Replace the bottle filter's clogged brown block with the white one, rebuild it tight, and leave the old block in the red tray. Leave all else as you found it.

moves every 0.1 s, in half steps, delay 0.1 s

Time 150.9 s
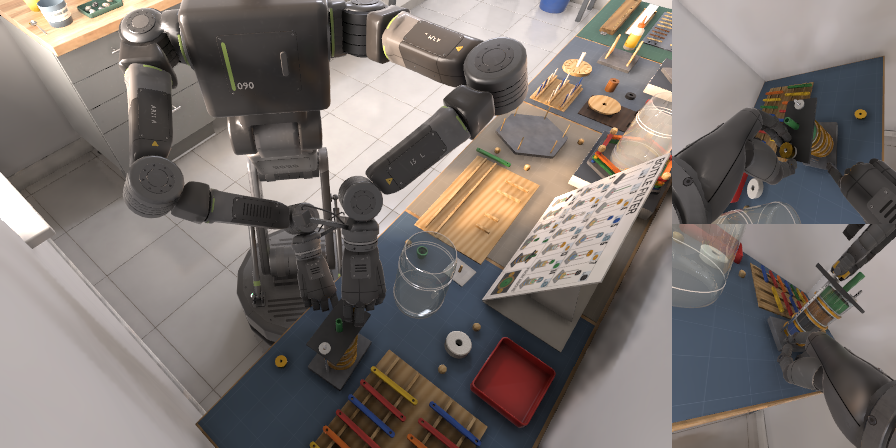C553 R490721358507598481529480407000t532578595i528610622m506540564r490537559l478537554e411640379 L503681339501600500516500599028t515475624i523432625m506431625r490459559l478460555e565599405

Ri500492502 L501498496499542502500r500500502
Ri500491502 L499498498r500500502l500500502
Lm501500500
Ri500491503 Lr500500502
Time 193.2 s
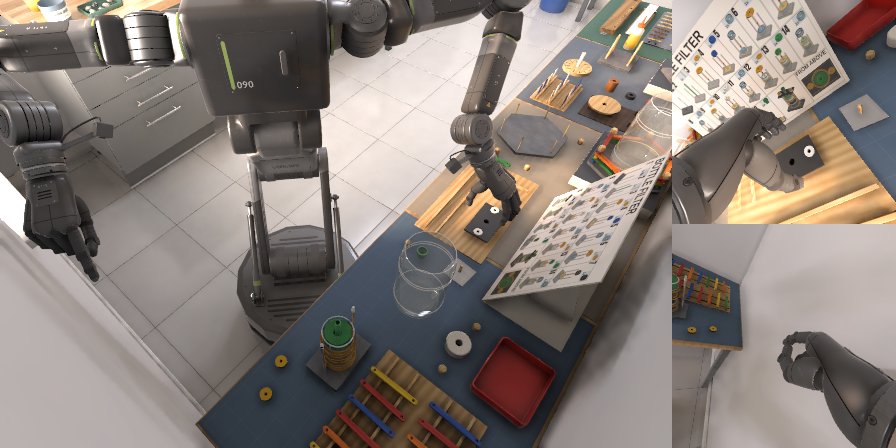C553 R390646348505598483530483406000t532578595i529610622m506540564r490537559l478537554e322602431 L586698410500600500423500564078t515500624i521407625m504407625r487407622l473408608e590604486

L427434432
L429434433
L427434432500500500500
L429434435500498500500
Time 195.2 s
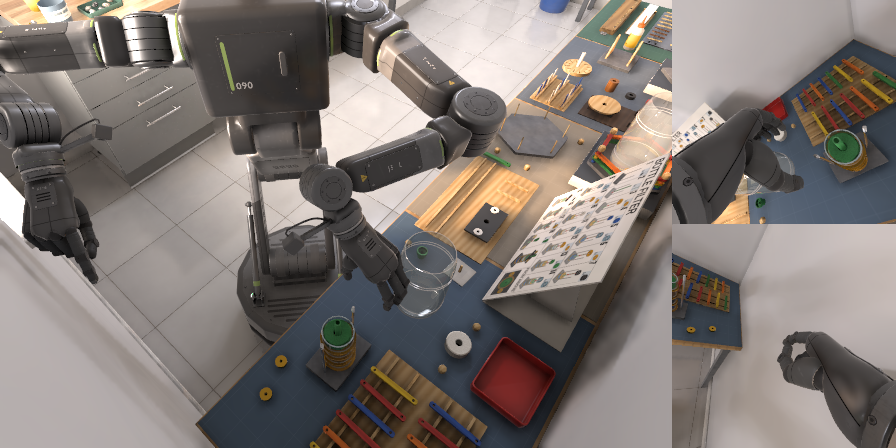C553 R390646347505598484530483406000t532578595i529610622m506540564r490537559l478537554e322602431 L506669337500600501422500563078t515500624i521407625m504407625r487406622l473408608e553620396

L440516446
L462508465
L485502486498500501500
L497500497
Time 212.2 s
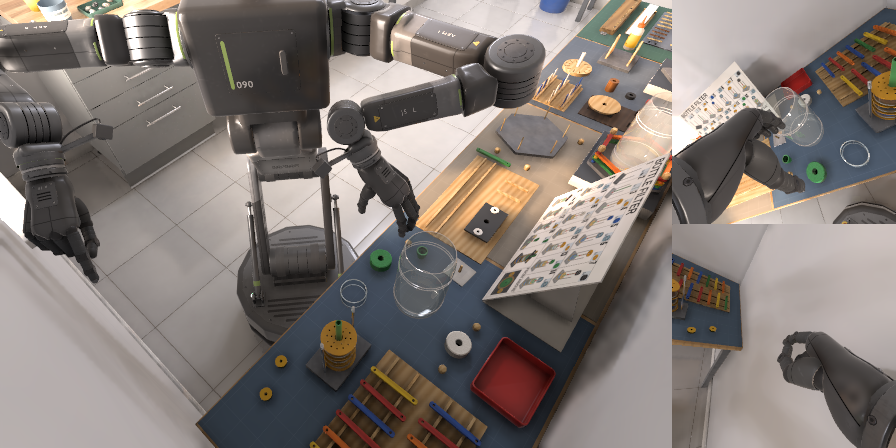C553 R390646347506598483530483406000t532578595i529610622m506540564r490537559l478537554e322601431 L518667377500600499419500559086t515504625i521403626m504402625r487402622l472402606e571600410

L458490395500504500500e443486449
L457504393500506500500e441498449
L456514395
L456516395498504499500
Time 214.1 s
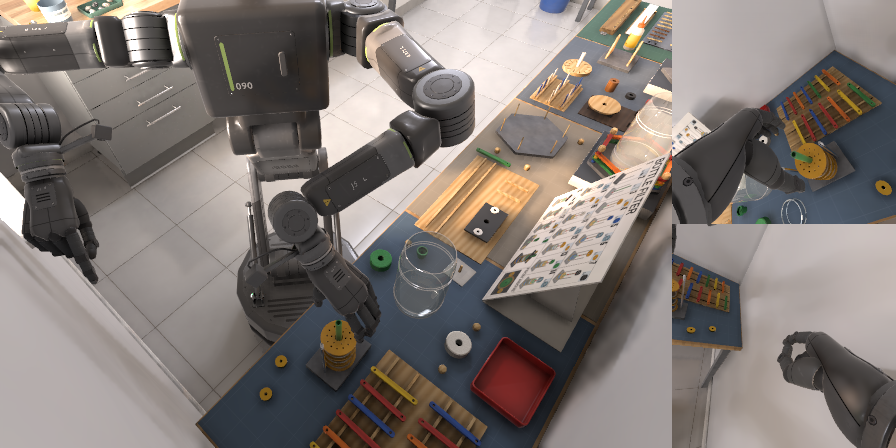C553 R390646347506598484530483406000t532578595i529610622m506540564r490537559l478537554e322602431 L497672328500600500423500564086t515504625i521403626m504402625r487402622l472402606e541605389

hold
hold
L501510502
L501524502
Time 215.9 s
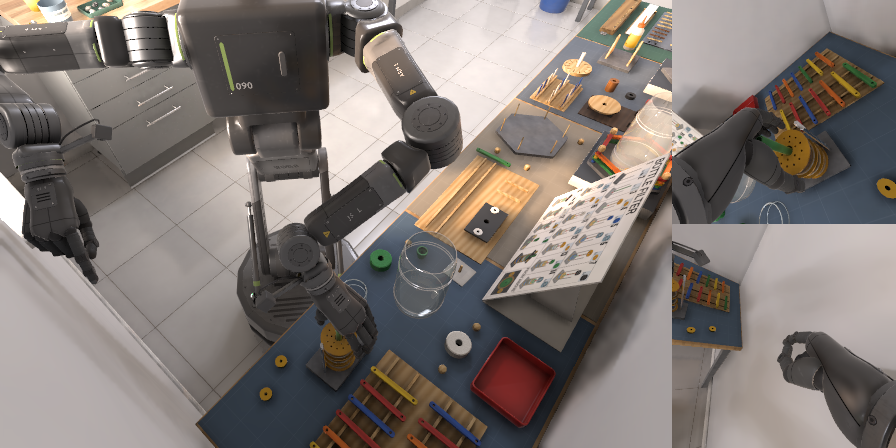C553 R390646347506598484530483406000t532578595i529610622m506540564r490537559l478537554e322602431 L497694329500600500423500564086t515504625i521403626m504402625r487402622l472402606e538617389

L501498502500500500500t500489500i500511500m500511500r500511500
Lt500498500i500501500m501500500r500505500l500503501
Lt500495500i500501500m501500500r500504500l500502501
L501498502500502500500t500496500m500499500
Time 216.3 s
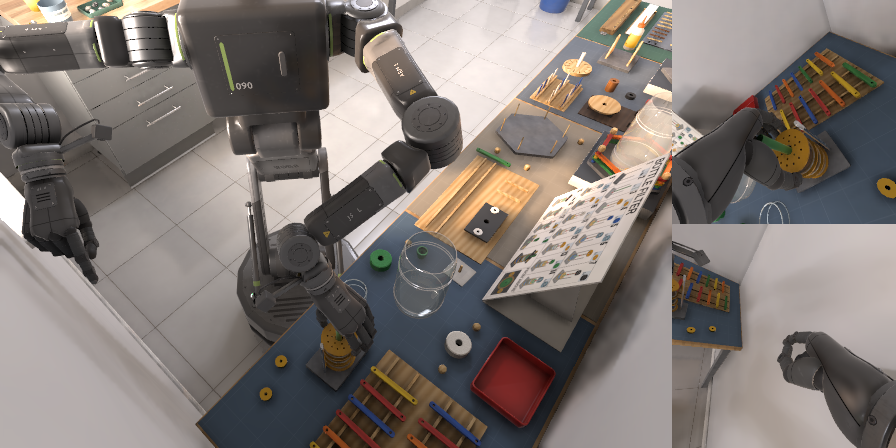C553 R390646347506598484530483406000t532578595i529610622m506540564r490537559l478537554e322602431 L497694329500600500423500564070t515496625i521411626m504410625r487413622l472411609e538617389

L501498502500500500500t500494500i500503500m500503500r500503500
Li500503500r500502500l500502500
Li500504500r500502500l500502500
Lm500502500
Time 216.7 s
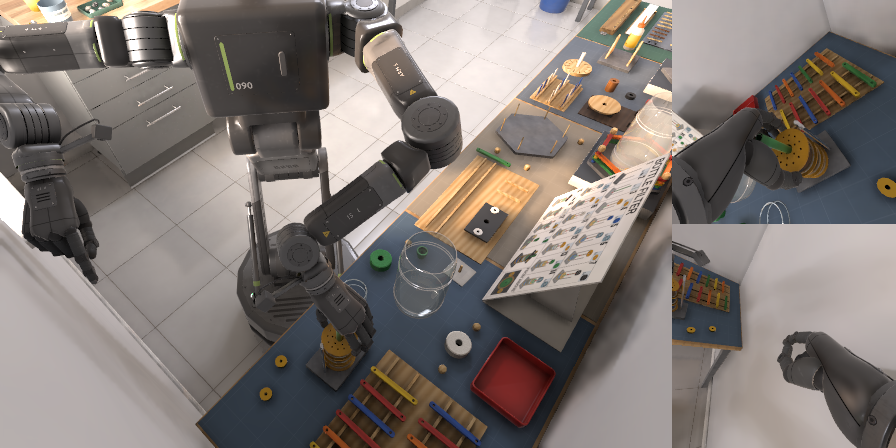C553 R390646347506598484530483406000t532578595i529610622m506540564r490537559l478537554e322602431 L497694329500600500423500564067t515494625i521411625m504412625r487416622l473415610e538617389

Ll500501500
L501496502t500495500i499504500r500501500
L501484502
L503470503
L504454501
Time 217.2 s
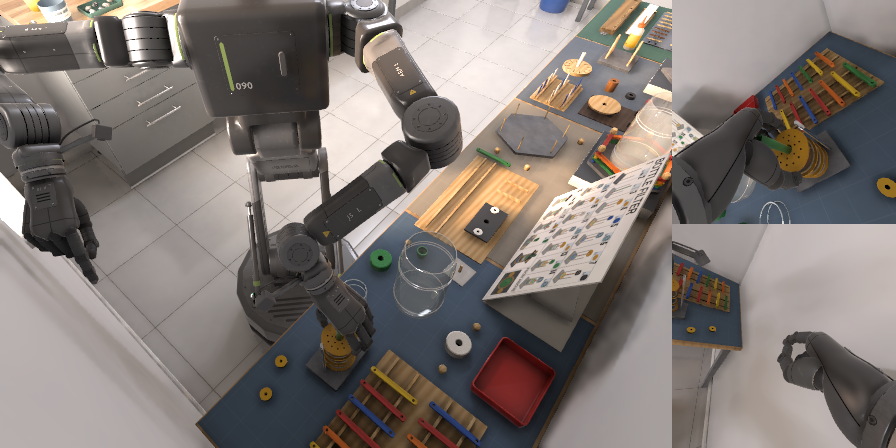C553 R390646347506598484530483406000t532578595i529610622m506540564r490537559l478537554e322602431 L497692329500600500423500564066t515494625i521412625m504413626r487417622l473415610e539616389

L501444502e510466503
L499436502e508462502
L501436502e506462502
L501438502
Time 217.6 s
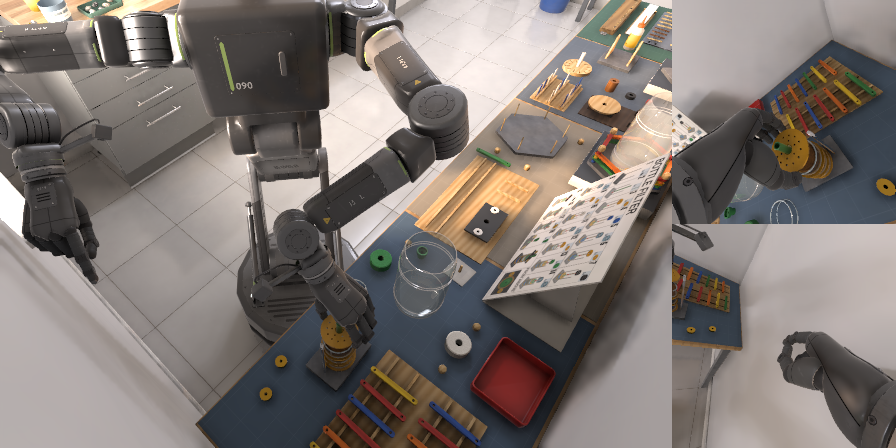C553 R390646347506598484530483406000t532578595i529610622m506540564r490537559l478537554e322602431 L497680329500600500423500564066t515494625i521412625m504413626r487417622l473415610e541609389

L503436505500502500500
L509448529500508500500
L514462556500514500500
L521484584500522500500e565478534
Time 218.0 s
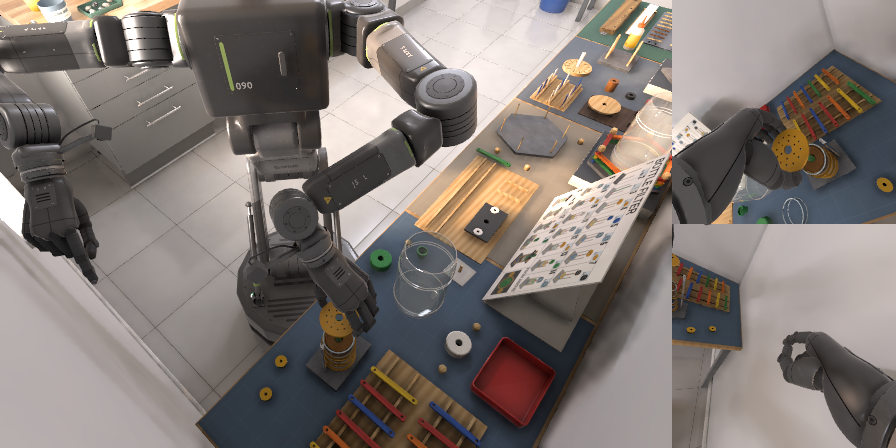C553 R390646347506598484530483406000t532578595i529610622m506540564r490537559l478537554e322602431 L498671332500600500426500567066t515494625i521412625m504413626r487417622l473415610e546604392

L524504602500528500500e570488540
L527522613502530501500e571498544
L525532606502528501500
L519562584502522501500
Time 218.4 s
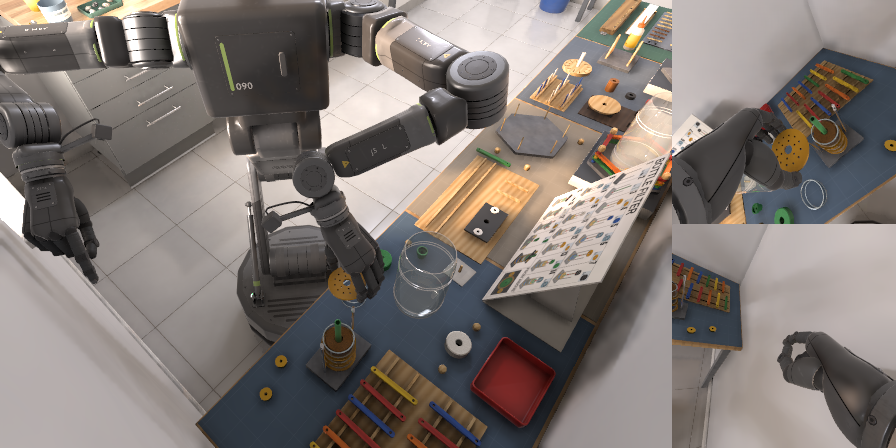C553 R390646347506598483530483406000t532578595i529610622m506540564r490537559l478537554e322602431 L502672352500600499439501579066t515494625i521412625m504413626r487417622l473415610e560603400

L511586557500516500500
L509604536500510500500e505558504
L508608525502506501500e500556500
L507610521500504500500e494560498
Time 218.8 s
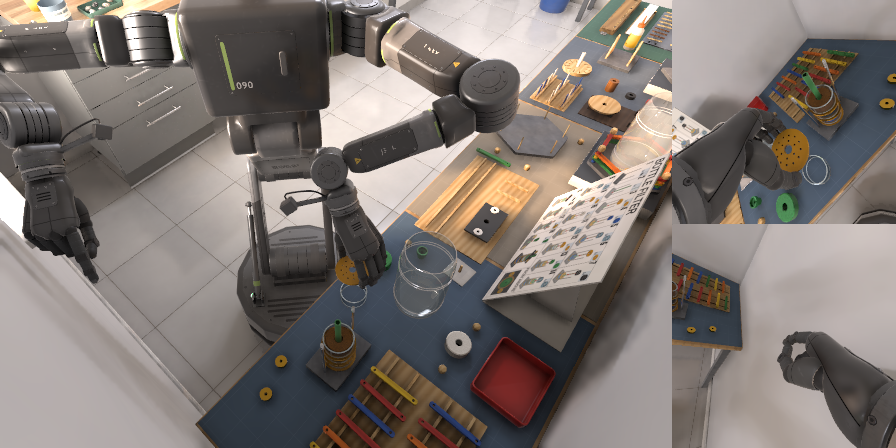C553 R390646347506598484530483406000t532578595i529610622m506540564r490537559l478537554e322602431 L505689363500600500448501585066t515494625i521412625m504413626r487417622l473415610e563613402

L505604518500504500500e492562500
L503588513e490554499
L502570509499502502500e488542499
L501548504e490524497
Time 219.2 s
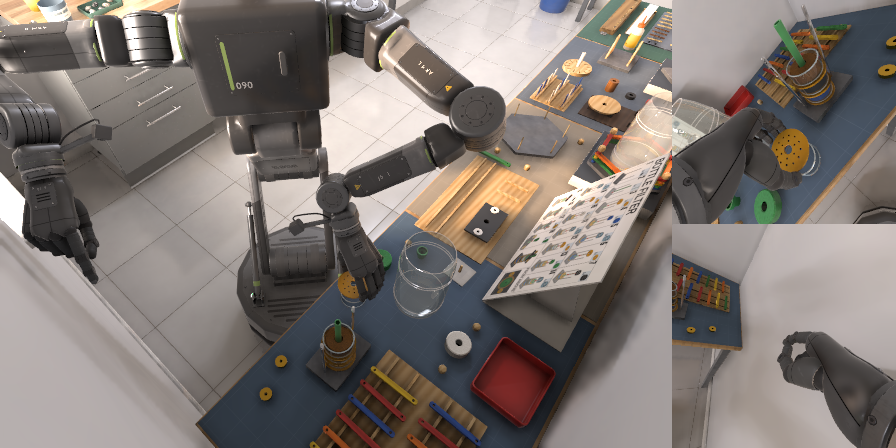C553 R390646347506598484530483406000t532578595i529610622m506540564r490537559l478537554e322602431 L505709366500600500450500587066t515494625i521412625m504413626r487417622l473415610e560624402

L501530502
L502512501
hold
hold
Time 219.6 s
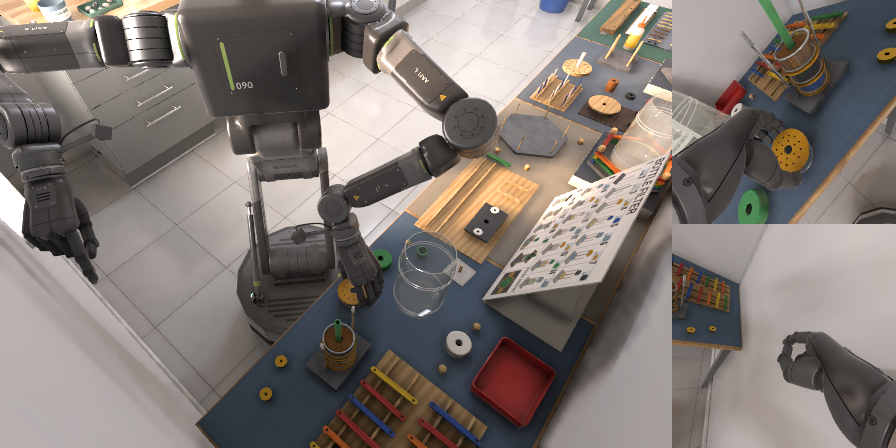C553 R390646347506598484530483406000t532578595i529610622m506540564r490537559l478537554e322602431 L505715366500600500450500587066t515494625i521412625m504413626r487417622l473415610e559626401

L502498501t500496500i500503500
Lt500499500i500501500m500501500
Lt500501500i500499500m500499500r500499500
L502496501t500501500i500499500m500498500r500498500l500498500
L502486501t500502500i500498500m500497500r500497500l500497500
L502470501t500503500i500497500m500497500r500497500l501500500
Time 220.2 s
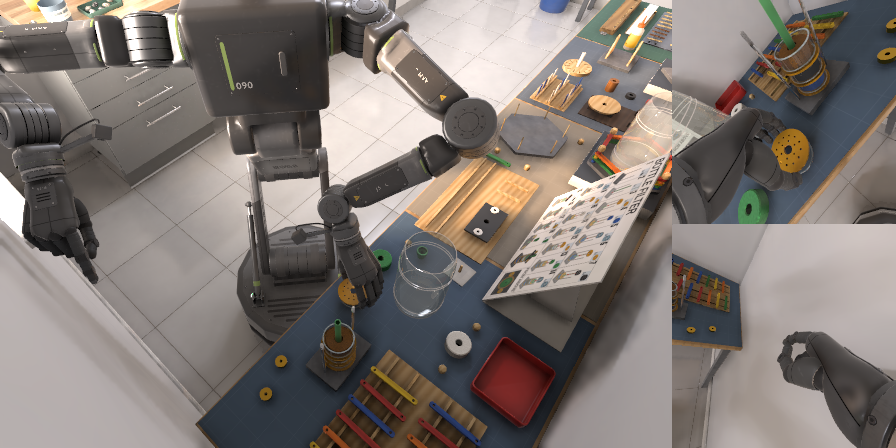C553 R390646347506598484530483406000t532578595i529610622m506540564r490537559l478537554e322602431 L505714366500600500450500587070t515495625i521410625m504411626r487415622l472413610e560626401

L500444500t500504500i500496500m500496500r500496500l501499500
L501422498500498500500i500498500r500492500l500494498e512454501
L498402491500496500500i500499500l500494498e509440498
L498392485501496498500m500499500l499494498
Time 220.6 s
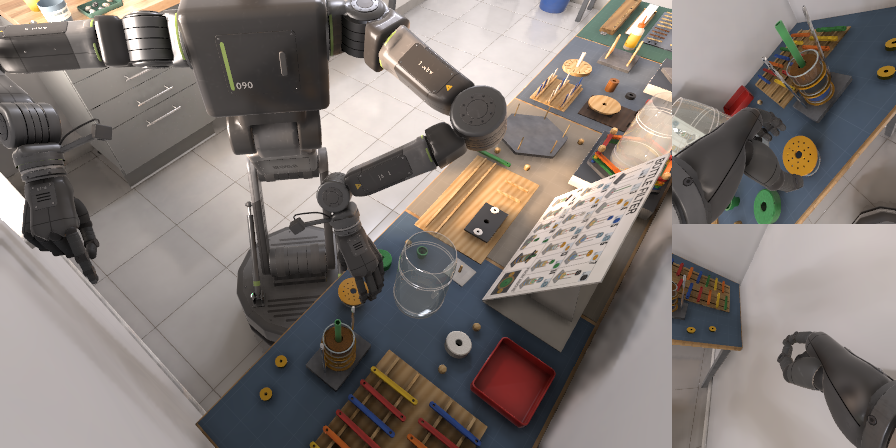C553 R390646347506598484530483406000t532578595i529610622m506540564r490537559l478537554e322602431 L505697364500600500449500586077t515499625i521407625m504407626r487407622l473408608e562618402

L495390480500494500500t500501500
L496390476500494500500e502440501
L494400461500490500500l500499500e488442492
L491414444500484500500
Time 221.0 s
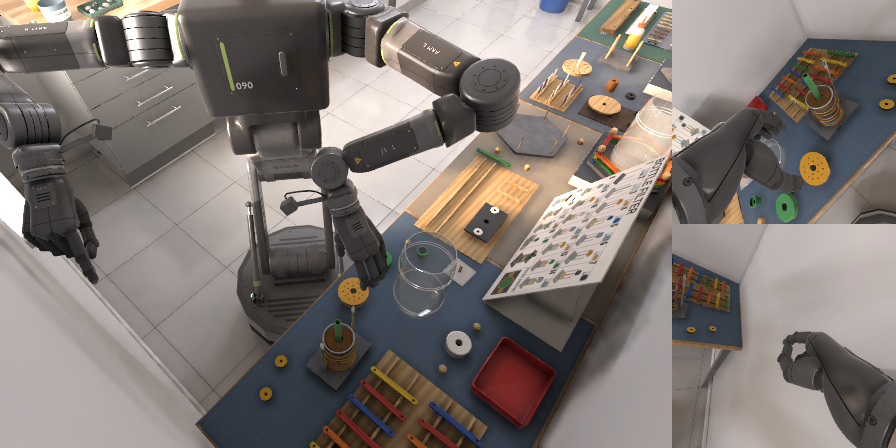C553 R390646347506598484530483406000t532578595i529610622m506540564r490537559l478537554e322602431 L504679359500600499445501584078t515500625i521407625m504407626r487407622l472405607e562606402

L484442421500478500500
L479472403500474500500
L477492394500472500500e427502455
L480500399500472500500
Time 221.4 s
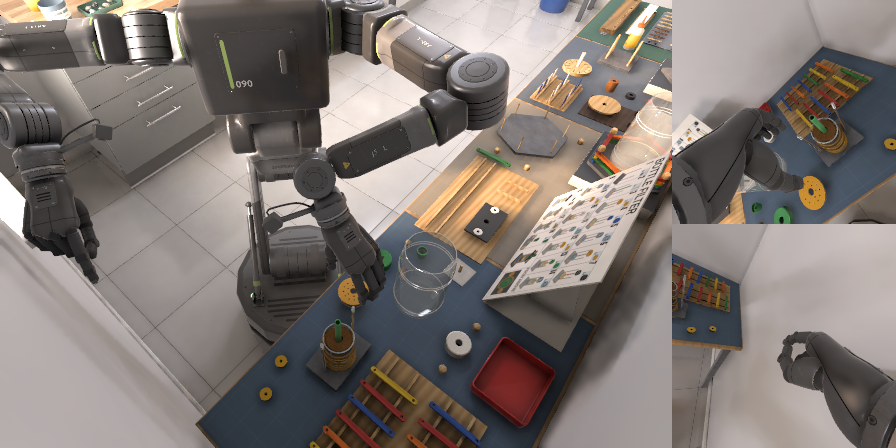C553 R390646347506598484530483406000t532578595i529610622m506540564r490537559l478537554e322601431 L500671341500600500432500573078t515500625i521407625m504407626r487407622l472406607e551603394

L486504424498478499500
L491502450498486499500
L498502477498492499500
hold
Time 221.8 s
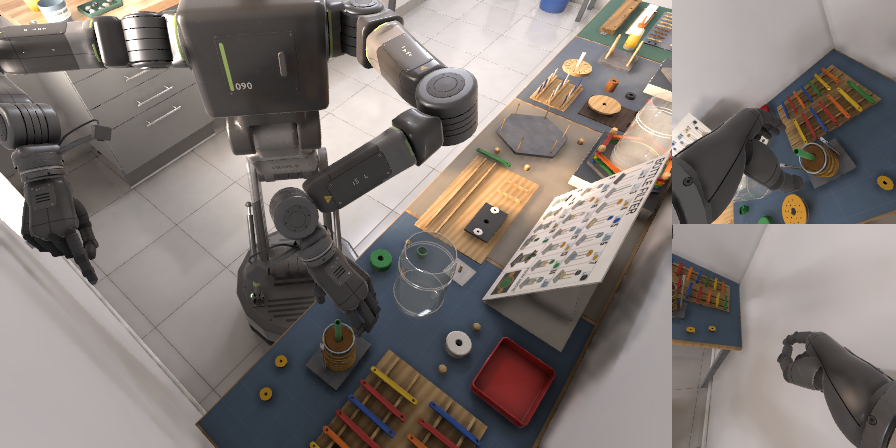C553 R390646347506598484530483406000t532578595i529610622m506540564r490537559l478537554e322602431 L497672329500600500424500565078t515500625i521407625m504407626r487407622l472406607e542605390

hold
hold
hold
L501512502
L501528502
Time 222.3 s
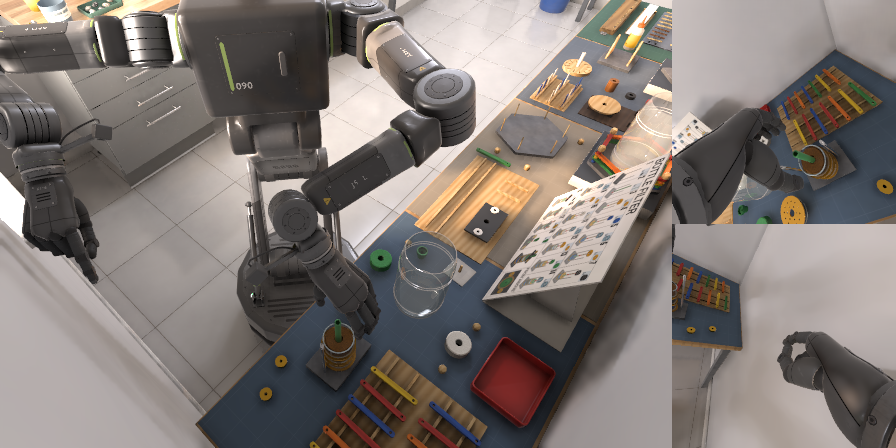C553 R390646347506598484530483406000t532578595i529610622m506540564r490537559l478537554e322602431 L497672329500600500423500564078t515500625i521407625m504407626r487407622l472406607e541606389

L499544502
L499552502500498500500
L499556502e485530494
L501558502e488526497
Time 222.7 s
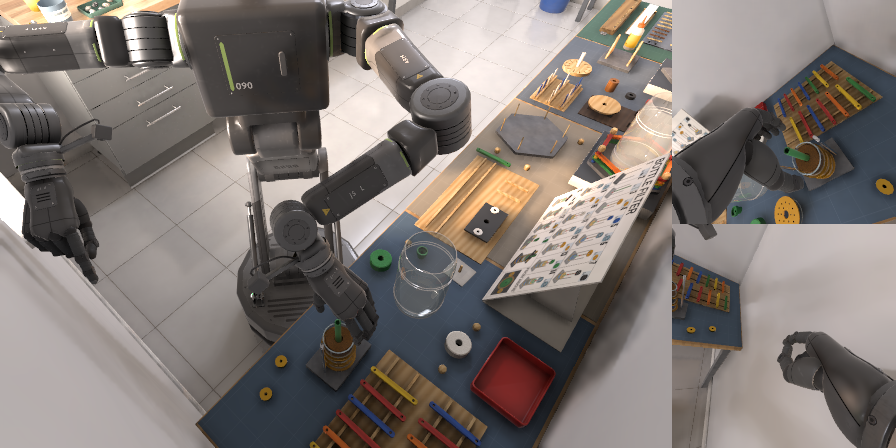C553 R390646347506598484530483406000t532578595i529610622m506540564r490537559l478537554e322602431 L497681329501600500423500564078t515500625i521407625m504407626r487407622l472406607e539611389

L499558502499498502500
L501556502
L501546502
L504528501
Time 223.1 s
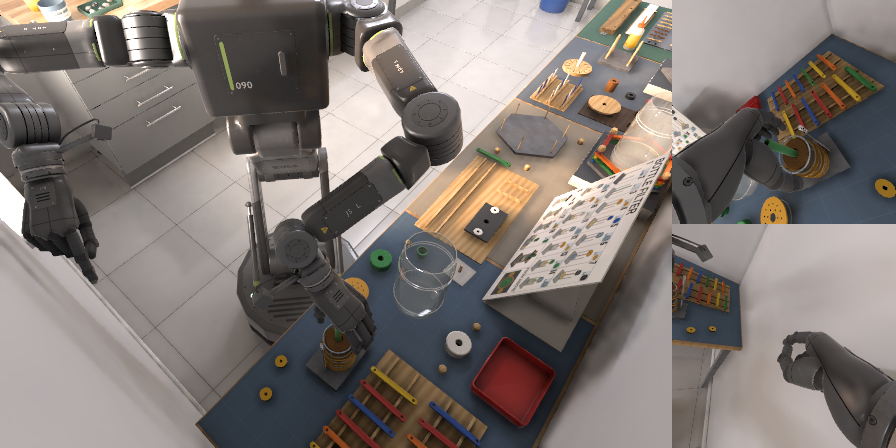C553 R390646347506598484530483406000t532578595i529610622m506540564r490537559l478537554e322602431 L497694329500600500422500563078t515500625i521407625m504407626r487407622l472406607e537618388

L502512501
L501504502
hold
hold
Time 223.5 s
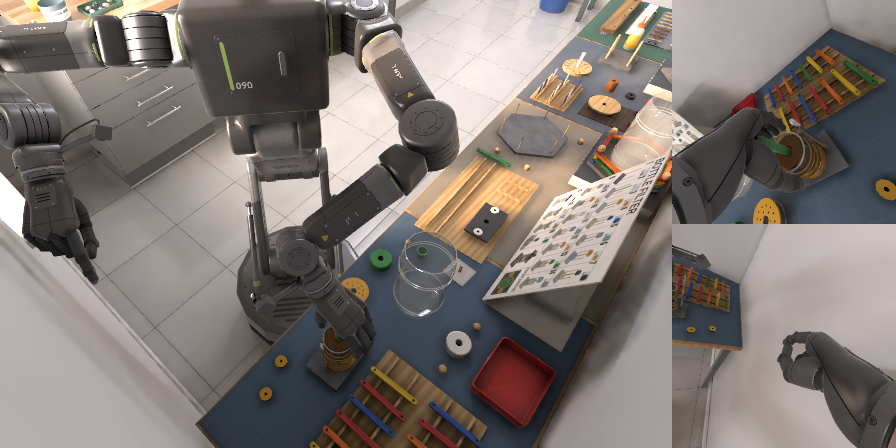C553 R390646347506598484530483406000t532578595i529610622m506540564r490537559l478537554e322602431 L497696329500600500422500563078t515500625i521407625m504407626r487407622l472406607e537619388

Lt500495500i500506500m500505500r500505500l500505502
L501498502500502500500t500490500i500511500m500511500r500510500
L501498502500500500500t500492500i500505500m500506500r500506500
Li500502500m500501500r500505500l500505500
Lt500500499i500502500m500502500l500501500
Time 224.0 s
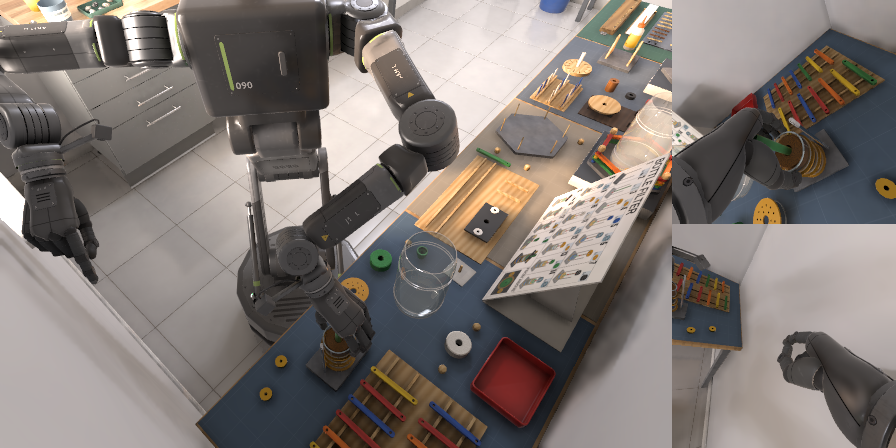C553 R390646347506598484530483406000t532578595i529610622m506540564r490537559l478537554e322602431 L497696329500600500422500563062t515492625i521414625m504415626r487414622l472411609e537619388

L501498502498502499500t500497500i500504500m500504500r500503500l500503500
L501498502498500499500i500502500m500502500l500502500
Lt500492500i500503500m500501499r500504500l500505500
Lt501488500i500505500m500502499
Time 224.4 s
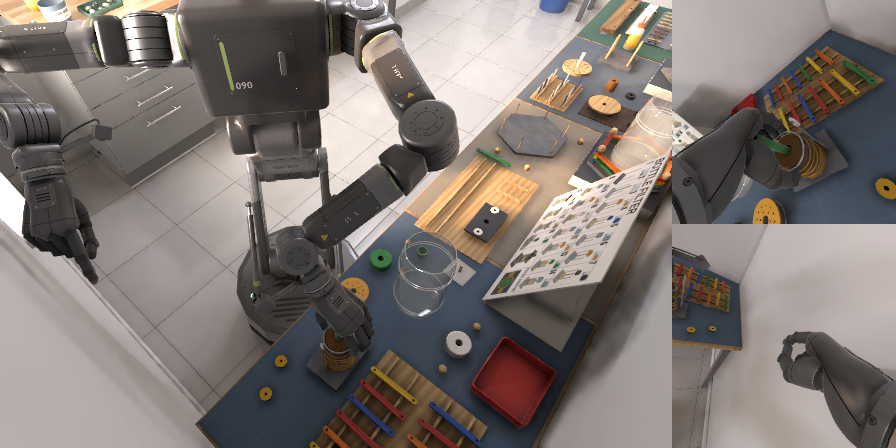C553 R390646347506598484530483406000t532578595i529610622m506540564r490537559l478537554e322602431 L497696329500600499422501563060t515491624i521416625m504417626r487417622l473415609e537619388

L502496501500502500500
L502484501t501489500i500508500m500505500r500503500l500503500
L501468502500500500500t501489499
L501452502e506470500
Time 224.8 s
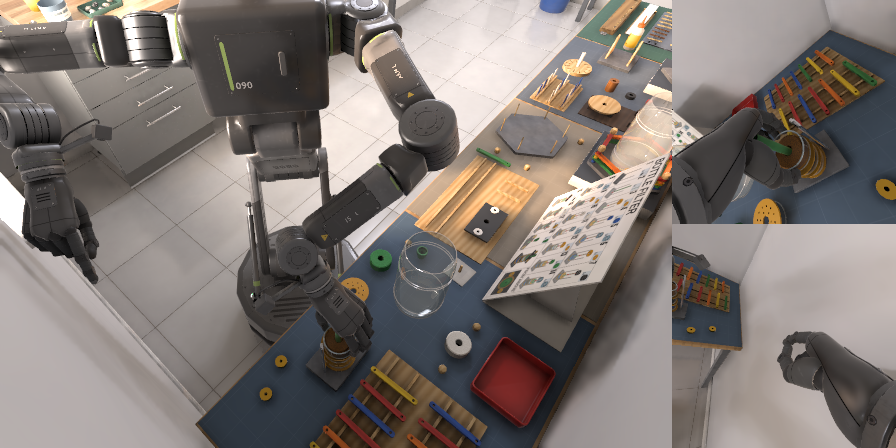C553 R390646347506598484530483406000t532578595i529610622m506540564r490537559l478537554e322602431 L497695329500600499423501564058t515489625i521416626m504417625r487421622l472419609e538618388

L501440502t500489499e508464500
L503434503e512462503
L501432502e508464502
L502432501e506464502
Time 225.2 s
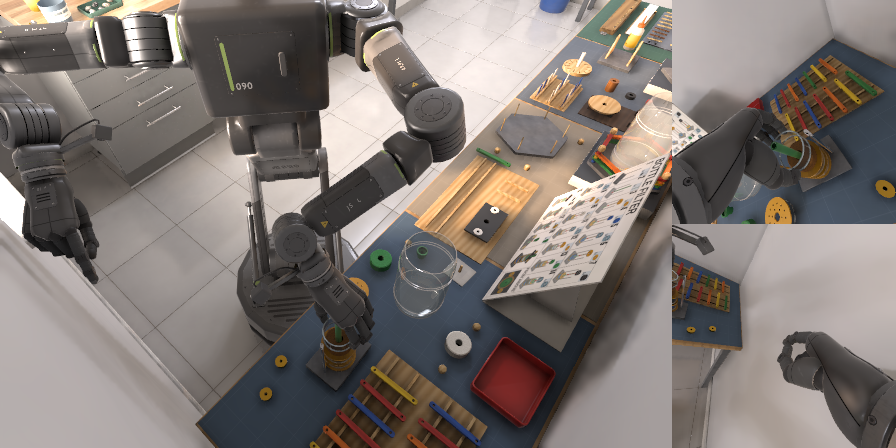C553 R390646347506598484530483406000t532578595i529610622m506540564r490537559l478537554e322601431 L497683329500600500423501563058t515489625i521416626m504417626r487422622l472420609e540610389

L501436502e506464502
L503432505
L503432511500502500500
L513458545502512501500
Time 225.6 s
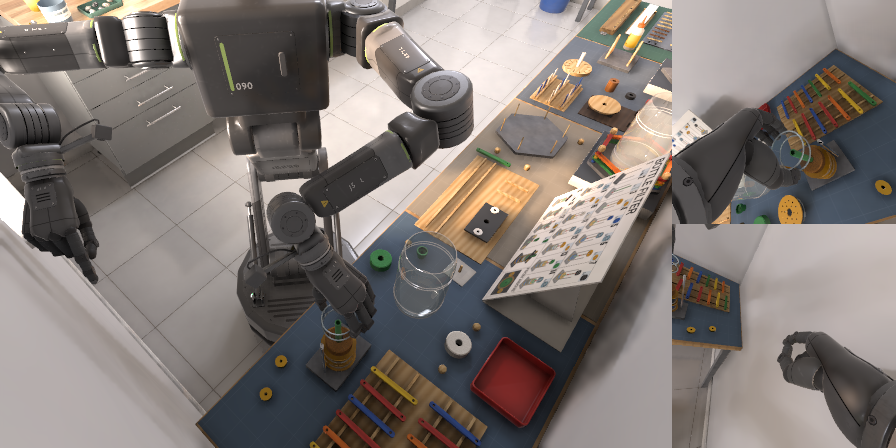C553 R390646347506598484530483406000t532578595i529610622m506540564r490537559l478537554e322602431 L497670329500600499423501563058t515489625i521416626m504417626r487422622l472420609e541603390

L520478580500522500500
L529500605500528500500e578490542
L528520611500528500500e573496543
L525548600502526501500
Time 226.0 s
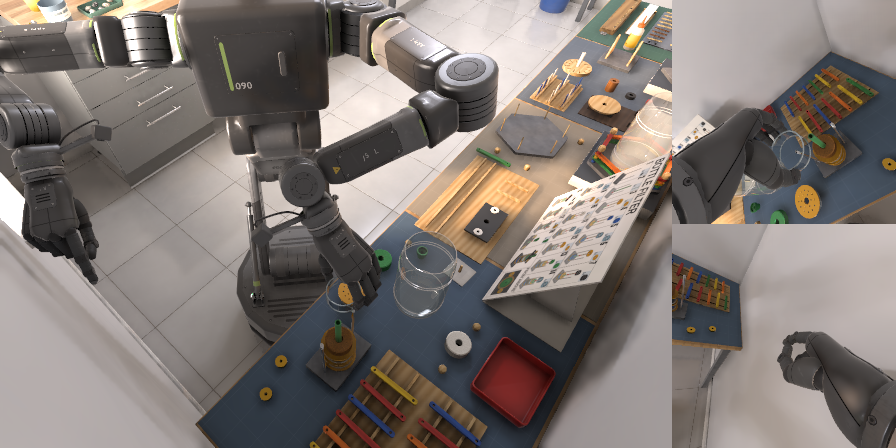C553 R390646347506598484530483406000t532578595i529610622m506540564r490537559l478537554e322602431 L501667345501600499433501574058t515489625i521416626m504417626r487422622l472420609e556601397

L519572584502522501500
L515598566502518501500
L512606549500514500500e518558511
L510610538502510501500e503554503
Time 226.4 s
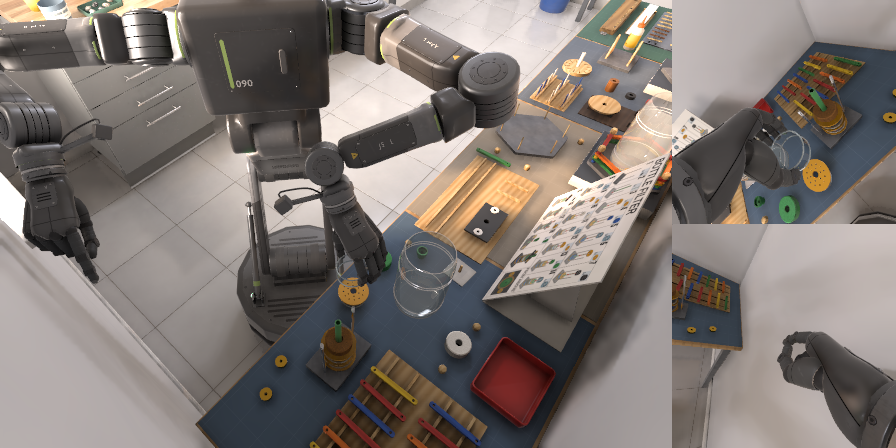C553 R390646347506598484530483406000t532578595i529610622m506540564r490537559l478537554e322601431 L504682360500600499444501583058t515489625i521416626m504417626r487422622l472420609e562610402

L508608531502508501500e499558502
L505594520e496556501
L503578511e488546497
L503552503498500501500
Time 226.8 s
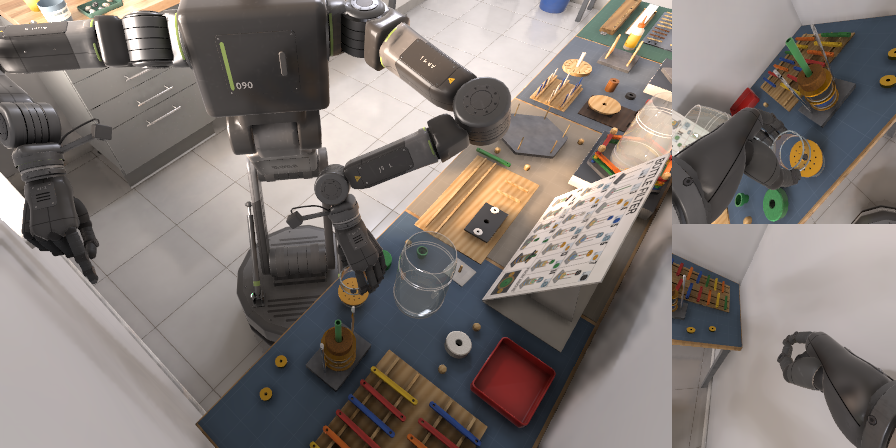C553 R390646347505598484530483406000t532578595i529610622m506540564r490537559l478537554e322602431 L505703366500600500448500586058t515489625i521416626m504417626r487422622l472420609e561621401

L502532501
L502514501
hold
hold
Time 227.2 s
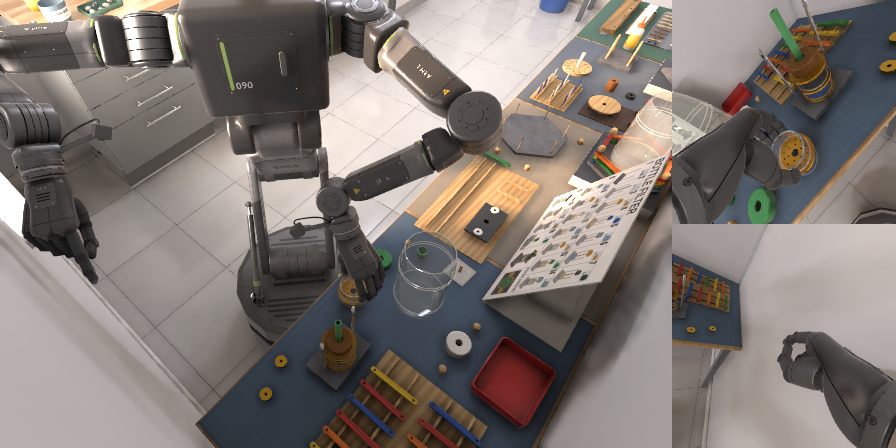C553 R390646347506598484530483406000t532578595i529610622m506540564r490537559l478537554e322602431 L505709366500600499448500586058t515489625i521416626m504417626r487422622l472420609e560623401

L501498502500502500500t500492500i499506500m500503500
Lt500497500i500502500m500501500
L502498501500500500500t500501500i500499500m500499500r500499500l500499500
L502496501500498500500t500501500r500498500l500498500
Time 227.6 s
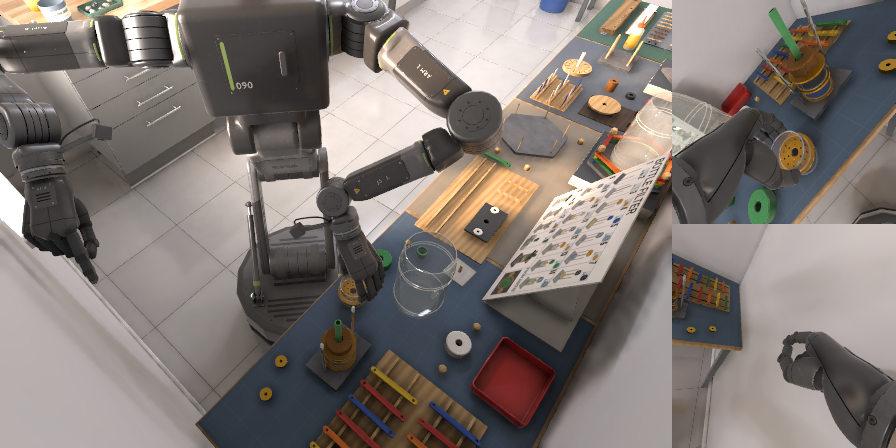C553 R390646347506598484530483406000t532578595i529610622m506540564r490537559l478537554e322602431 L505709366500600500449500586060t515491625i521415626m504417626r487422622l472420609e561623402

L502488501t500502500i500498500m500498500r500497500l500497500
L501474502t500502500i500497500m500497500r500497500l500497500
L502452501t500505500i500495500m500495500r500494500l500494500
L501432498t500504500i500497500r500491500l500492499e508456500
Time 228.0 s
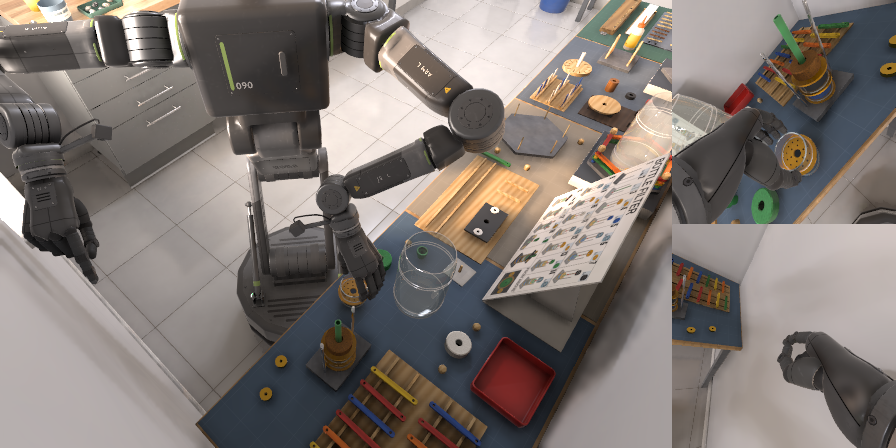C553 R390646347506598484530483406000t532578595i529610622m506540564r490537559l478537554e322602431 L505704366500600500448500586066t515493625i521412626m504413626r487418622l472416609e562621402

L499416489500498500500i500499500
L496406482500496500500
L495400474500492500500l500498500
L493402465500490500500e492444492
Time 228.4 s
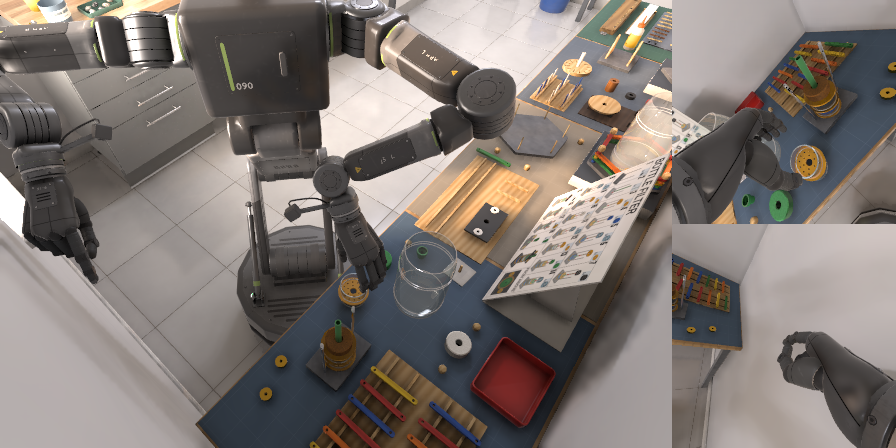C553 R390646347506598484530483406000t532578595i529610622m506540564r490537559l478537554e322602431 L504686362500600499446501584070t515496625i521411626m504411626r487411622l472409608e563611402

L490414452500486500500
L485428434500482500500
L481454418500478500500
L478476407500474500500e436490460
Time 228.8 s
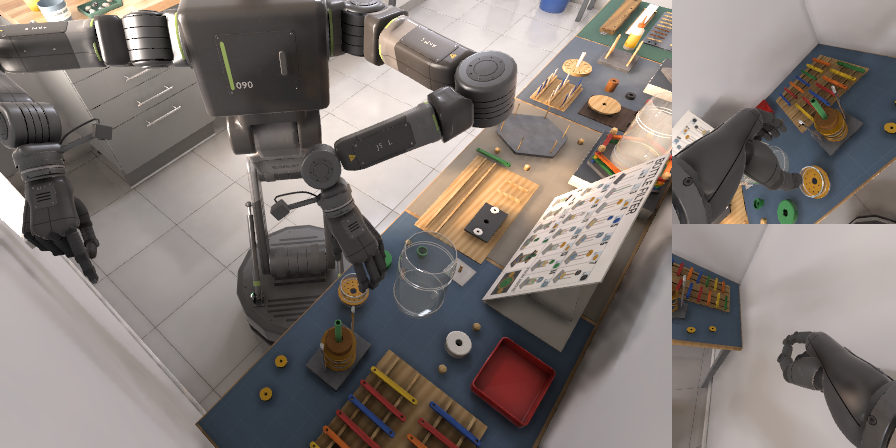C553 R390646347506598484530483406000t532578595i529610622m506540564r490537559l478537554e322602431 L501672349500600499436500577070t515496625i521411626m504411626r487411622l472409608e557603398

L481492404500474500500
L482498408500474500500
L485504432500480500500
L493504459498488499500
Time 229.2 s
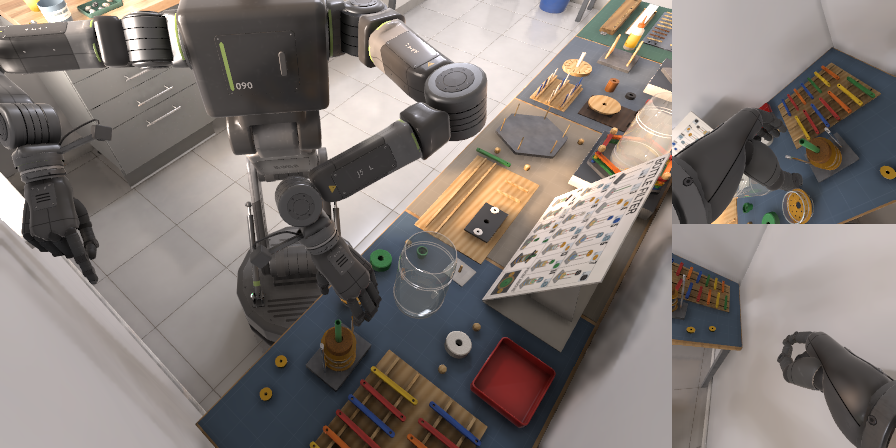C553 R390646347506599484530483406000t532578595i529610622m506540564r490537559l478537554e322602431 L497672332500600501424499565070t515496625i521411626m504411626r487411622l472409608e543605390

L499502481
hold
hold
L501498502
